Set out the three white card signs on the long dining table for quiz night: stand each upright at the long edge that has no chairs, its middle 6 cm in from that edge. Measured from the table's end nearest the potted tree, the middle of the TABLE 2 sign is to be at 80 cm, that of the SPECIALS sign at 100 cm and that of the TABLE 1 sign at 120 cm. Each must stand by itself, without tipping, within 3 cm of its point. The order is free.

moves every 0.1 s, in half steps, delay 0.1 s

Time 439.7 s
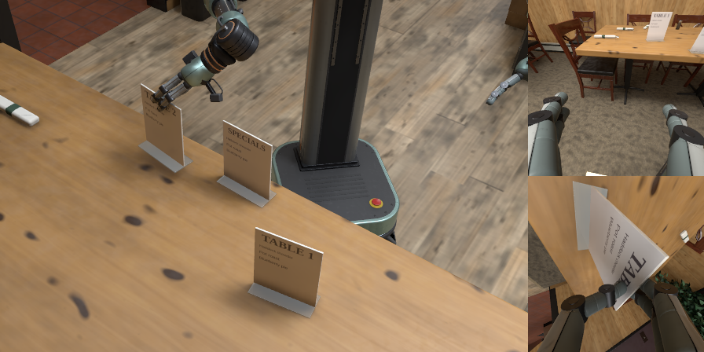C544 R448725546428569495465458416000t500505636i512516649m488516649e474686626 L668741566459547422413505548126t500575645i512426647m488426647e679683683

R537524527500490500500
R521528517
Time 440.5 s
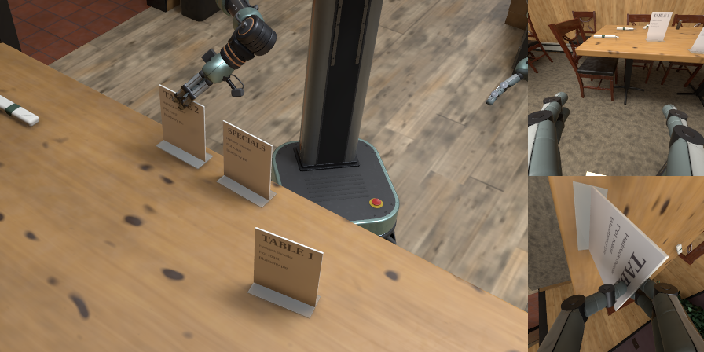C544 R457730553428569489473458413000t500505636i512516649m488517649e478690636 L668741566459547422413505548126t500575645i512426647m488426647e679683683

R497518497
R498514499
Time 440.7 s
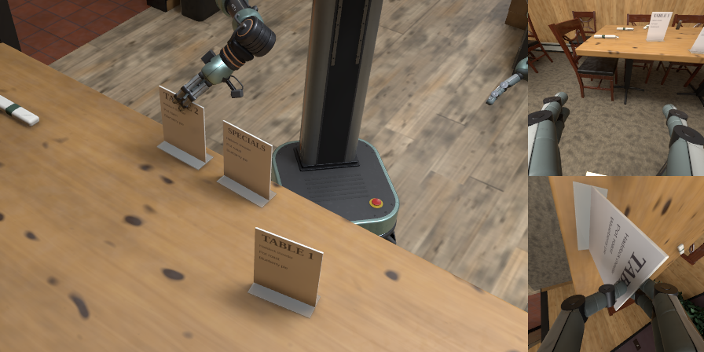C544 R457731553429570490471458414000t500505636i512516649m488517649e479690635 L668741566459547422413505548126t500575645i512426647m488426647e679683683

R498508499
hold
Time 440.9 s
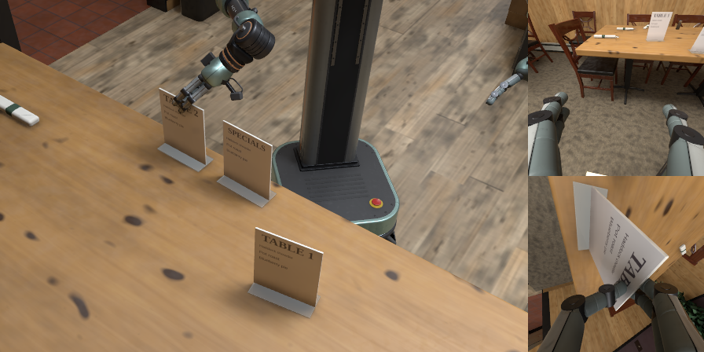C544 R457732553429570490471458414000t500505636i512516649m488517649e479690635 L668741566459547422413505548126t500575645i512426647m488426647e679683683

hold
Rt500496503i500510500m500510500
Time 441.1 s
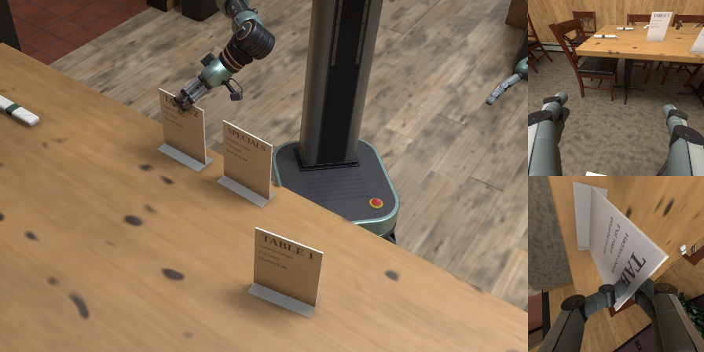C544 R457732553429570490471458414000t500506636i512517649m488517649e479690635 L668741566459547422413505548126t500575645i512426647m488426647e679683683

Rt500493505i500515501m500515501
Rt500491506i500516501m500516501
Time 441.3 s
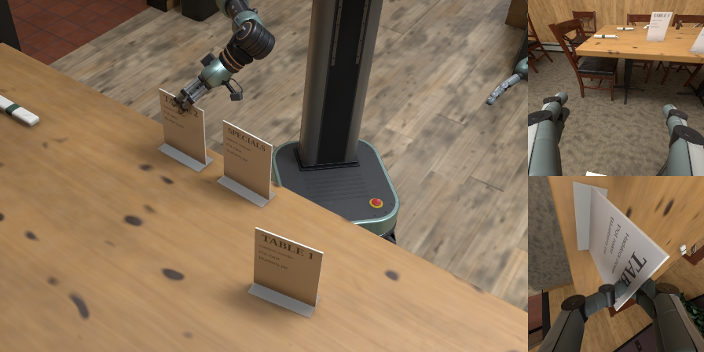C544 R457732553429570490471458414000t500505637i512520649m488520649e479690635 L668741566459547422413505548126t500575645i512426647m488426647e679683683

R498504499t500494503i500517500m500517500
Rt500500499i500513499m500514499
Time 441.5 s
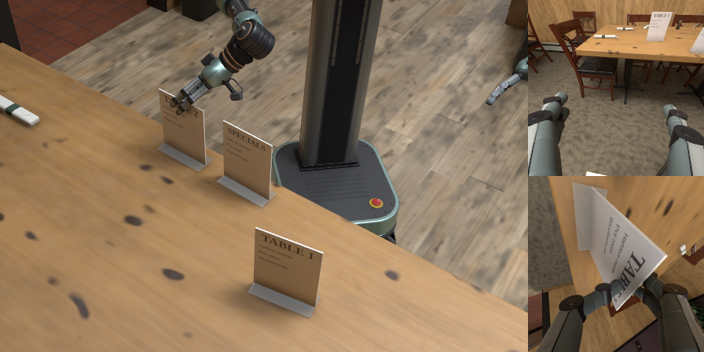C544 R457732553429570490471458414015t500499641i512531650m488531650e479690635 L668741566459547422413505548126t500575645i512426647m488426647e679683683

Rt500503498i500508498m500508498
Ri500503498m500503498
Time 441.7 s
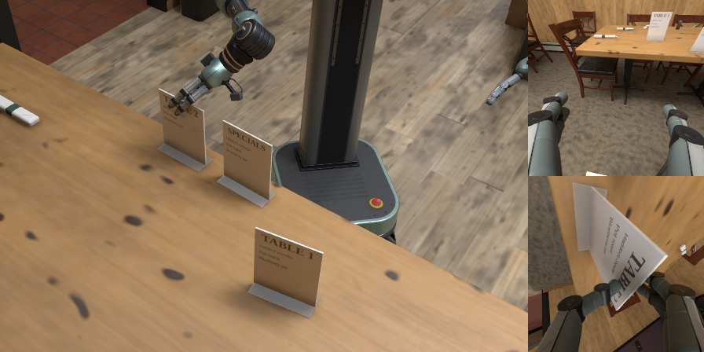C544 R457732553429570490471458414024t500499641i512539649m488539649e479690635 L668741566459547422413505548126t500575645i512426647m488426647e679683683

Ri500501498m500501498
Rt500501500
Ri500501499
hold
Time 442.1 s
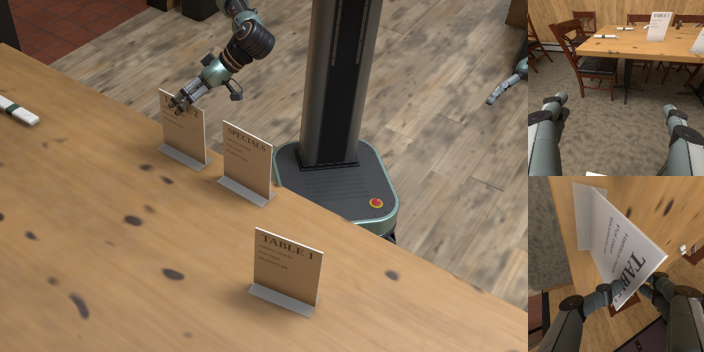C544 R457732553429570490471458414023t500501640i512541647m488541647e479690635 L668741566459547422413505548126t500575645i512426647m488426647e679683683

hold
R526482490
R554458478499500496500
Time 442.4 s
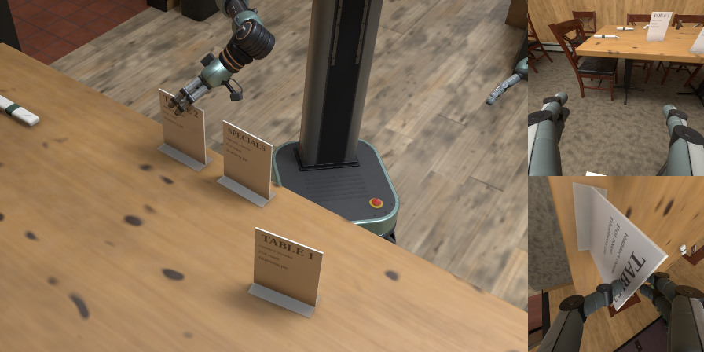C544 R457732553429570490471459414023t500501640i512541647m488541647e479690635 L668741566459547422413505548126t500575645i512426647m488426647e679683683

R570444455492498488500
R576440433488498479500
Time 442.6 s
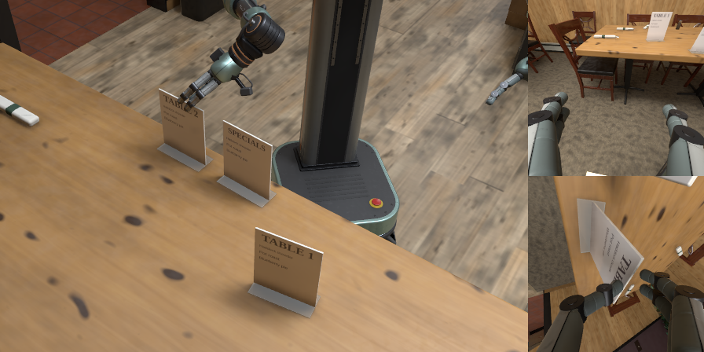C544 R463728551430571490471458414023t500501640i512541647m488541647e483692633 L668741566459547421413505548126t500575645i512426647m488426647e679683683

R570448411482496472500
R562456395479496469500
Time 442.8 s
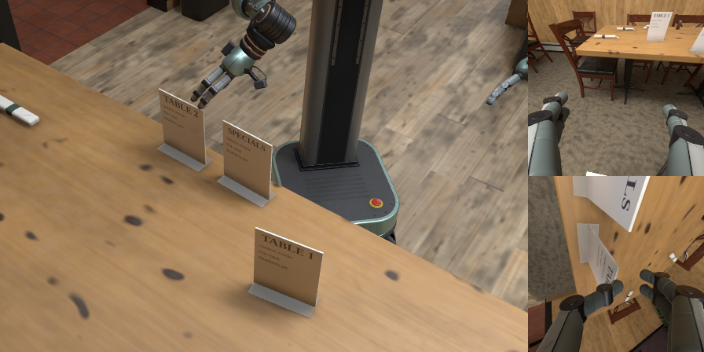C544 R474719541438577484467456416023t500501640i512541647m488541647e488694627 L668741566459547421413505548126t500575645i512426647m488426647e679683683

R554464389478496465500
R553464385474494460500
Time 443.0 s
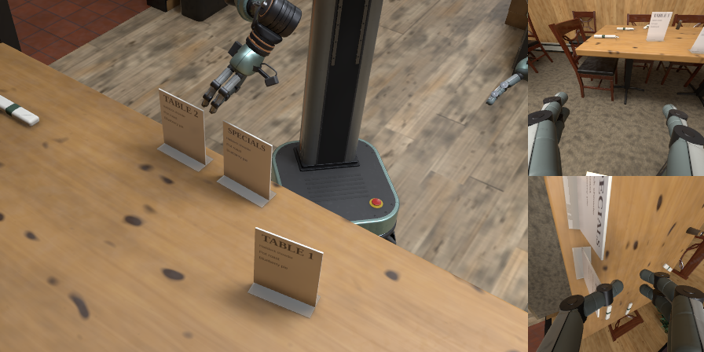C544 R480715530448582477463454420023t500501640i512541647m488541647e492693618 L668741566459547422413505548126t500575645i512426647m488426647e679683683

R551464386471494456500
R549466388471494456500
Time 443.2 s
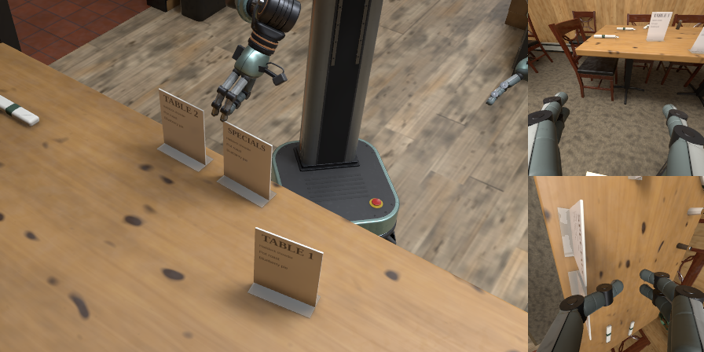C544 R485712520458585470459452422023t500501640i512541647m488541647e493691610 L668741566459547422413505548126t500575645i512426647m488426647e679683683

R551466388471494456500
R551466388470494454500
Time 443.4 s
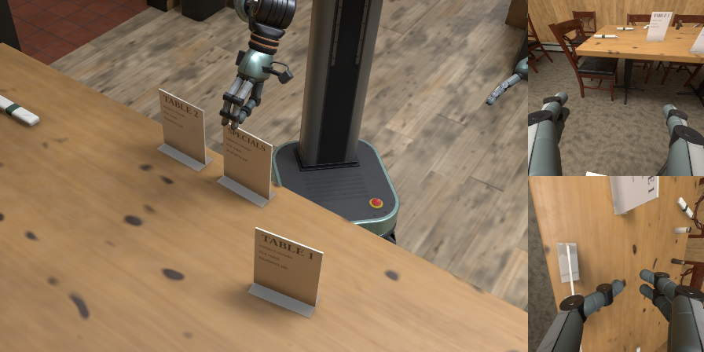C544 R493706504476587457451451428023t500501640i512541647m488541647e493687603 L668741566459547421413505548126t500575645i512426647m488426647e679683683

R549468388471494456500
R551468386471494456500
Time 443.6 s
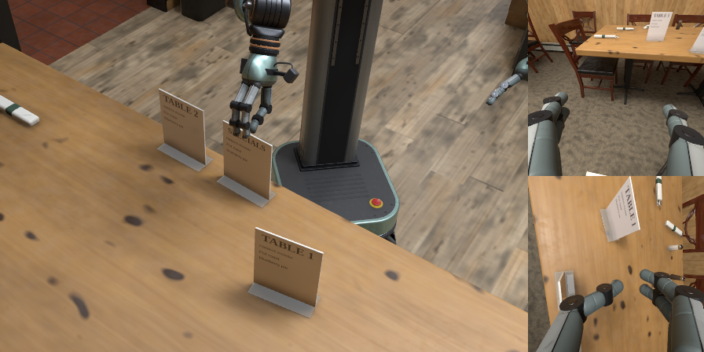C544 R498703495488586450446452431023t500501640i512541647m488541647e493684597 L668741566459547422413505548126t500575645i512426647m488426647e679683683

R552468383472494458500
R551470388475496463500
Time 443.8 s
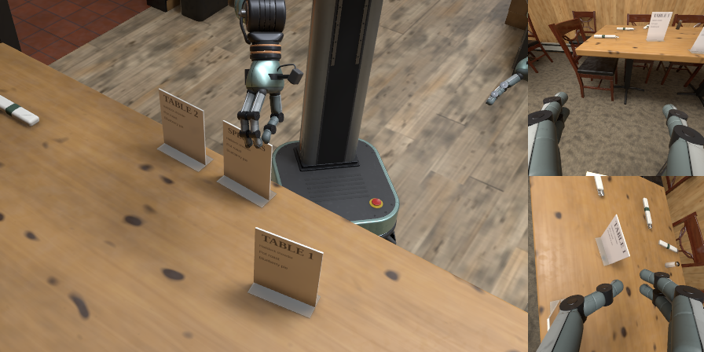C544 R505698480506579440438455435023t500501640i512541647m488541647e495680590 L668741566459547422413505548126t500575645i512426647m488426647e679683683

R550470390479496469500
R545474402482496474500
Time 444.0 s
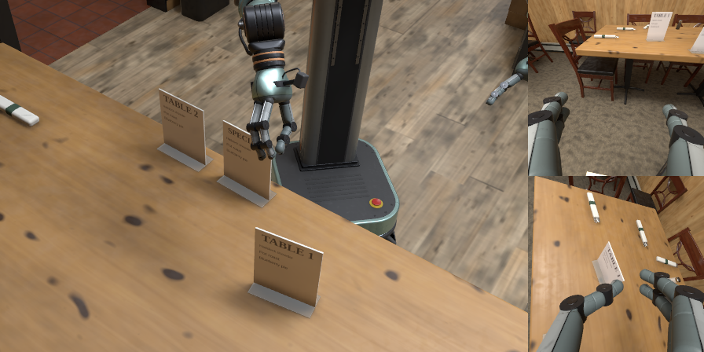C544 R512694467517573433434458438023t500501640i512541647m488541647e498675584 L668741566459547422413505548126t500575645i512426647m488426647e679683683

R536480421486498481500
R523488443490500488500
